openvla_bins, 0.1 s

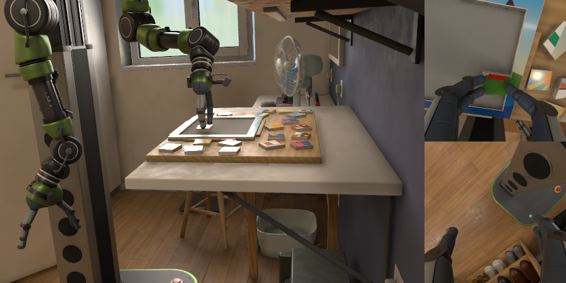R -438 246 1112, -2 94 35, 71 -24 66, 126, tips 0 -75 146, 12 74 147, -12 74 147. L -23 -59 1213, 6 96 26, -14 26 -95, 33, tips 0 25 145, 12 -25 147, -12 -25 147. Base. Camera 1166, -5 -97 -25

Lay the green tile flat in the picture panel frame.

128 128 128 128 128 128 255 128 128 128 128 128 128 128 128 128 128 131 128 128 128 128 36 128 128 128 128 128 128 128 128 128 128 128 128
